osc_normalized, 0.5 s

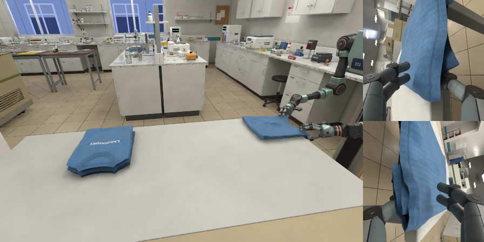R 532 -87 815, 76 57 -31, 38 -1 92, 44, tips 0 -31 146, 12 31 147, -12 30 147. L 532 107 815, 79 -52 -33, -38 1 -93, 44, tips 0 31 145, 12 -31 147, -12 -31 147. Base. Camera 1391 914 1412, -12 -87 -48, -99 14 -1

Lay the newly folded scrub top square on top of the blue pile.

[-0.021, 0.004, 0.056, 0.000, -0.025, -0.001, 0.53, 0.000, 0.046, 0.001, 0.000, -0.036, 0.004, 0.000, -0.036, 0.004, -0.015, 0.000, 0.060, 0.003, -0.024, 0.000, 0.53, 0.000, -0.046, 0.001, 0.000, 0.036, -0.002, 0.000, 0.036, -0.002, 0.000, 0.000, 0.000]
